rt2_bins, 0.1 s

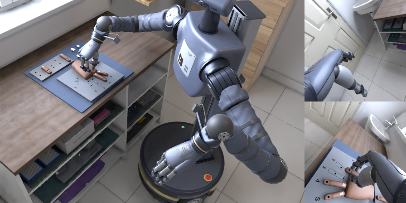R 491 -226 95, 3 3 -100, 86 50 4, 13, tips 15 32 124, 24 59 125, 6 60 125, -10 43 56, -22 41 51. L 350 458 232, 0 0 -100, -100 0 0, 96, tips 15 12 123, 21 -106 124, 4 -106 125, -13 -107 122, -28 -104 102. Base. Camera 622 866 1032, -27 -63 -73, -95 31 8

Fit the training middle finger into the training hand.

0 121 137 121 129 127 126 255 128 128 128 128 128 128 128 128 128 128 128 128 128 128 128 128 128 128 128 128 128 0 128 128 128 128 128 128 128 128 128 128 128 128 128 128 128 128 128 128
